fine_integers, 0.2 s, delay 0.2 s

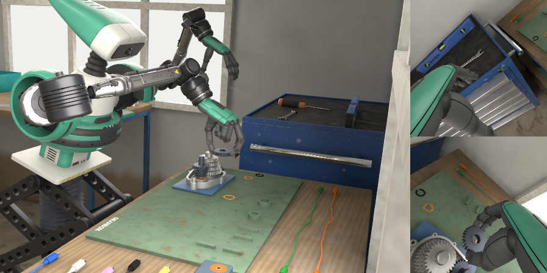R 562 -70 117, 0 1 -100, 99 10 0, 41, tips 15 19 124, 23 75 125, 6 75 125, -10 42 56, -22 42 51. L 379 330 266, 0 0 -100, -100 0 0, 96, tips 15 12 123, 21 -106 124, 4 -106 125, -13 -107 122, -28 -104 102. Base. Camera 963 -1169 422, -37 90 -23, 92 39 5
56167,-7050,11660,-20976,-23295,-131,4149,1466,1872,12437,2331,7512,12517,582,7530,12530,-1033,4195,5606,-2192,4173,5082,37947,32971,26550,22201,-22206,2,9600,1504,1199,12309,2109,-10566,12423,401,-10620,12530,-1254,-10690,12154,-2815,-10437,10222,0,0,0

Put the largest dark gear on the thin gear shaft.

53533,-9782,13650,-21542,-22815,31,2707,1606,3670,12119,2245,6738,12401,587,6496,12270,-1013,4182,5623,-2141,4128,5163,37933,32972,26564,22213,-22211,-2,9600,1504,1199,12309,2109,-10566,12423,401,-10620,12530,-1254,-10690,12154,-2815,-10437,10222,2,3,0
